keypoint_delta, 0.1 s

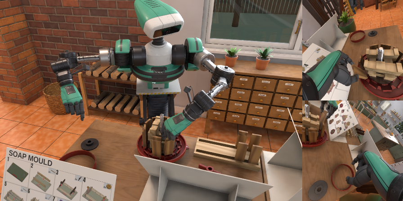R -319 545 806, 0 100 -1, 53 -1 -85, 28, tips 15 17 124, 15 77 125, 6 43 74, -10 40 66, -21 39 60. L 71 612 735, -7 97 23, 95 0 30, 21, tips 15 -22 124, 15 -72 125, 6 -45 63, -11 -43 56, -22 -42 51. Base. Camera 1598, -1 51 86, 100 2 0

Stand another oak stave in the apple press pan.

R500500500498500504502500496t500500500i500500500m500500500r500500500l501500500 L502508504482501494511500503t501483496i502516496m500500500r500500500l501501501 B500500500
